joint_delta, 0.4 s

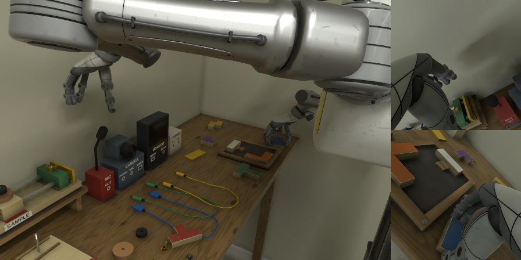R joints -29 36 27 104 66 -60 -39, 295 -623 20, -1 0 -100, 98 21 -1, 54, tips 13 14 134, 25 84 136, 6 84 135, -11 45 62. L joints 87 49 -89 113 51 -71 93, 679 80 330, 0 0 -100, -100 0 0, 104, tips 9 10 133, 25 -112 135, 6 -113 135, -11 -113 131. Torso joints 930. Base. Camera 107 721 621, 37 -84 -40, -91 -42 6

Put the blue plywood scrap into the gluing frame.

R496503504509501496506485t501522497i499490499m500489498r500501499 B500500500
